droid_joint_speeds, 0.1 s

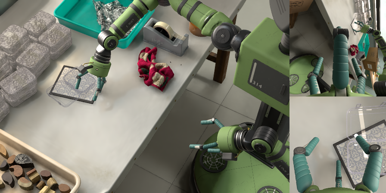R joints 44 102 -69 92 -62 30 -53, 439 -576 41, 62 5 -78, 40 -88 26, 100. L joints 57 28 -50 127 70 -70 98, 411 -72 185, 21 -79 -57, 15 -55 82, 100. Torso joints 599. Camera 1066 294 1423, -44 -40 -80, -65 76 -3

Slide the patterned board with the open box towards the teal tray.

[-0.08, 0.34, 0.26, 0.51, -0.29, 0.05, 0.52, 0.02, -0.02, 0.04, 0.02, 0.04, 0.02, 0.01, 0.00, 0.02, 0.000]
